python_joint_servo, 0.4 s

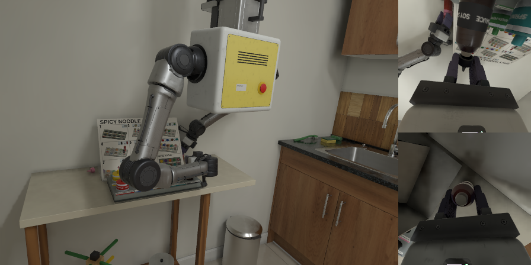R joints 64 35 -113 99 30 -41 62, 473 -121 62, 38 27 -88, 58 -82 -1, 38. L joints -9 27 -82 114 -85 -72 -89, 196 23 126, 97 -18 -18, 18 98 0, 25. Torso joints 546. Base. Camera -695 699 537, 76 -61 -24, -61 -79 8
right.servo_j([1.113, 0.608, -1.979, 1.723, 0.516, -0.708, 1.079])
right.gripper.move(0.038)
left.servo_j([-0.153, 0.465, -1.427, 1.988, -1.489, -1.260, -1.558])
left.gripper.move(0.025)
torso.move(0.546)
base.move(0.000, 0.000, 0.000)

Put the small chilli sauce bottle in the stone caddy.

right.gripper.move(0.035)
left.servo_j([-0.153, 0.460, -1.427, 1.969, -1.496, -1.259, -1.541])
left.gripper.move(0.015)
